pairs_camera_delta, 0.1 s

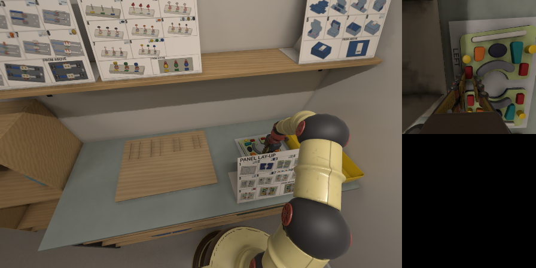R 442 144 1003, 0 64 77, -19 -76 63, 18. Base. Camera 905, 0 -64 -77

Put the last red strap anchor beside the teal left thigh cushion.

position x=+0 y=+0 z=+0 grip=+10 | base forward=+0 left=+0 turn_left=+0.0
